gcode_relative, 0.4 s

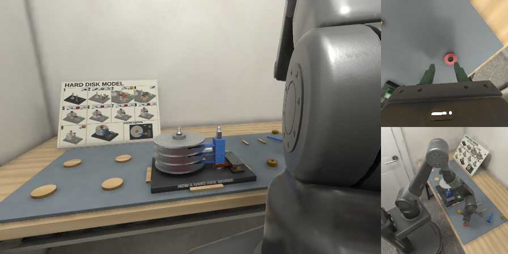R 368 -317 58, 0 0 -100, -82 -57 -1, 48. Base. Camera -23 175 261, 92 -32 -24, -34 -94 -3

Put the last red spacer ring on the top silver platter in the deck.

G91 G1 X-8.5 Y-14.2 Z-12.5 A0.3 B-0.1 C-0.1 S48.1
